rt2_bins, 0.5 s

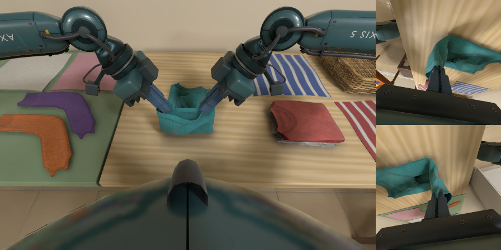R 405 -43 120, -3 54 -84, -100 1 5, 4. L 403 55 121, -2 -54 -84, 100 -1 -2, 3. Base. Head 0 52. Camera 104 0 427, 62 0 -79, 0 -100 0

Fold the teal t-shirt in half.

0 133 127 130 128 129 128 255 134 128 129 128 129 127 255 128 128 128 128 128
